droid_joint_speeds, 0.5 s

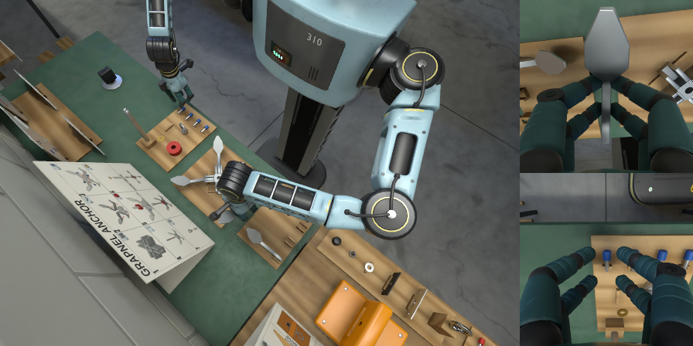R joints 64 102 -104 135 -117 59 131, 252 -369 59, 0 0 -100, 2 100 0, 21, tips 19 -19 131, 19 19 131, -19 19 131, -19 -19 131. L joints 71 30 -91 101 -108 83 -25, 427 73 91, -1 0 -100, -13 -99 0, 3, tips 18 10 130, 19 -9 131, -19 -10 131, -19 10 130. Torso joints 760. Base. Camera 561 230 843, -31 -22 -92, -63 77 3

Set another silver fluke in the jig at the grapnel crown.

[0.00, 0.00, 0.00, 0.00, 0.00, 0.00, 0.01, 0.81, 0.000, 0.000, 0.000, 0.000, 0.000, 0.000, 0.000, 0.000, 0.000, 0.000, 0.000, 0.000, -0.14, -0.48, 0.08, -0.51, -0.13, 0.03, 1.37, 1.00, 0.000, 0.000, 0.000, 0.000, 0.000, 0.000, 0.000, 0.000, 0.000, 0.000, 0.000, 0.000, 0.000, 0.000, 0.000, 0.000]
